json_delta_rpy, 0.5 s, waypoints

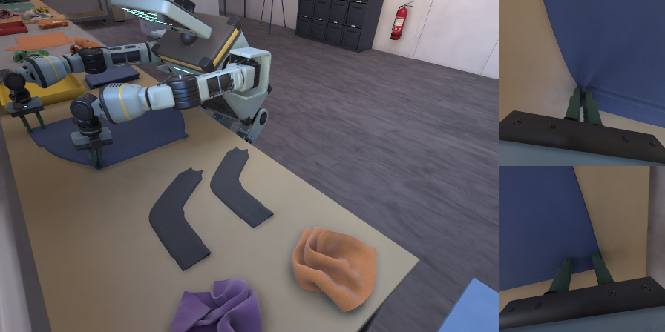R 704 -396 14, 0 0 -100, 97 -23 0, 37. L 672 45 17, 15 -3 -99, -97 21 -15, 8. Base. Camera 962 964 626, -62 -49 -61, -62 78 0

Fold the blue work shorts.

{"right": {"position": {"x": -3.9, "y": 1.2, "z": -3.9}, "grip": 0.19}, "left": {"position": {"x": 0.2, "y": 0.3, "z": -3.9}, "rotation": {"roll": 0.2, "pitch": 0.4, "yaw": 0.0}, "grip": 0.04}, "base": {"forward": -0.1, "left": 0.1, "turn_left": 0.0}}
